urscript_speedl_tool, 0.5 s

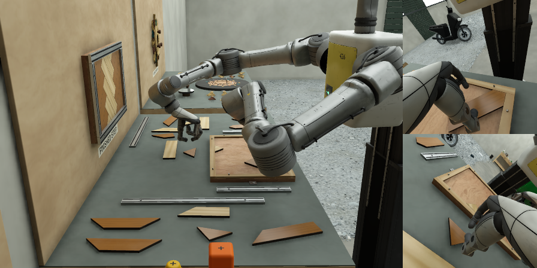R -55 525 1445, 0 99 -10, 100 1 7, 5, tips 17 35 120, 19 63 120, 7 48 70, -11 46 62. L 229 504 1258, 17 97 -15, -71 1 -70, 33, tips 14 -17 124, 16 -84 125, 7 -47 80, -11 -43 71. Base. Camera 579, -1 32 95, 100 2 0

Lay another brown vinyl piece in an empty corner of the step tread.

speedl(in_tool([-0.002, 0.000, -0.012, 0.00, 0.00, 0.00]), a=5) # right
rq_move(255) # right
set_thumb([0.004, 0.012, 0.002]) # right
set_index([0.001, -0.009, 0.004]) # right
set_middle([0.000, -0.001, 0.010]) # right
set_ring([0.000, -0.003, 0.010]) # right
speedl(in_tool([0.001, 0.000, -0.004, 0.00, 0.00, 0.00]), a=5) # left
rq_move(174) # left
set_thumb([0.000, 0.000, 0.000]) # left
set_index([0.000, 0.000, 0.000]) # left
set_middle([0.000, 0.000, 0.000]) # left
set_ring([0.000, 0.000, 0.000]) # left
set_base([0.000, 0.000, 0.000])
